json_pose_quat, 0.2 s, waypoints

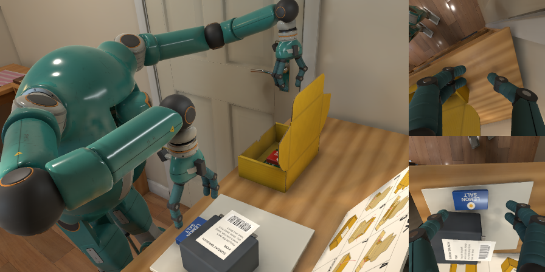R 376 -231 971, 5 -2 -100, 39 92 1, 98, tips 0 -58 145, 12 57 147, -12 57 147. L 561 319 1036, 9 -10 -99, 80 59 1, 36, tips 0 27 146, 12 -26 147, -12 -26 146. Base. Camera 589 -790 1503, -26 82 -51, 97 24 -9
{"right": {"position": [0.376, -0.231, 0.971], "rotation": [0.028, 0.197, 0.980, -0.003], "gripper": 0.098, "thumb": [0.000, -0.058, 0.145], "index": [0.012, 0.057, 0.147], "middle": [-0.012, 0.057, 0.147]}, "left": {"position": [0.561, 0.319, 1.036], "rotation": [0.063, 0.450, 0.891, -0.025], "gripper": 0.036, "thumb": [0.000, 0.027, 0.146], "index": [0.012, -0.026, 0.147], "middle": [-0.012, -0.026, 0.146]}, "base": [0.000, 0.000, 0.000]}

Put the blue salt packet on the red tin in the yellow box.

{"right": {"position": [0.371, -0.244, 0.935], "rotation": [0.026, 0.197, 0.980, -0.005]}, "left": {"position": [0.561, 0.320, 1.035], "rotation": [0.062, 0.447, 0.892, -0.025], "gripper": 0.037, "index": [0.012, -0.027, 0.147], "middle": [-0.012, -0.026, 0.147]}}
